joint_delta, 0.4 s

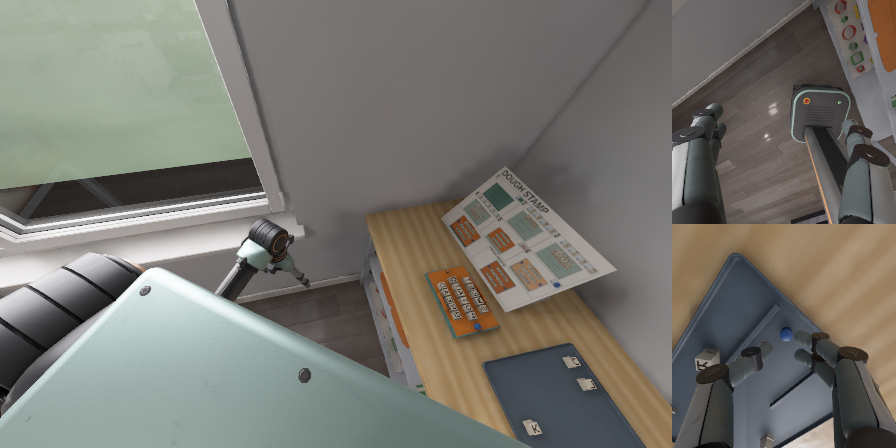R joints -50 72 55 114 -42 138, 125 -739 56, 0 0 -100, -98 20 0, 23, tips 0 -21 145, 12 19 147, -12 19 146. L joints -17 17 122 17 -104 99, 322 289 114, 0 0 -100, 0 -100 0, 126, tips 0 75 145, 12 -74 147, -12 -74 147. Torso joints 853. Base. Camera 118 27 804, 54 23 -81, 39 -92 0

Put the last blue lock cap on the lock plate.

R570458464428471498501t500500500i500500500m500500500 B500500500
